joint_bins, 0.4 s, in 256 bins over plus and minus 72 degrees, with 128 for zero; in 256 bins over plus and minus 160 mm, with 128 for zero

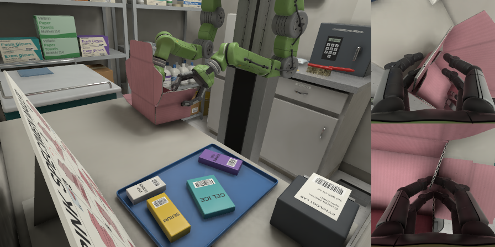R joints -13 -25 38 93 147 100 -109, 477 -111 907, 39 6 -92, 4 -100 -5, 0, tips 20 -6 146, 18 6 145, -18 7 146, -18 -5 145. L joints -14 -26 6 128 158 60 -46, 485 119 993, 83 -12 -55, 35 -66 67, 39, tips 18 27 147, 18 -27 146, -18 -28 147, -18 28 146. Torso joints 807. Base. Camera 968 709 1279, -59 -67 -46, -77 64 5

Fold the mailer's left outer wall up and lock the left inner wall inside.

128 128 128 128 128 128 128 0 128 128 128 128 127 127 129 128 127 129 127 129 120 130 127 120 112 124 105 43 128 120 125 128 139 125 128 137 125 128 117 125 128 128 128 128
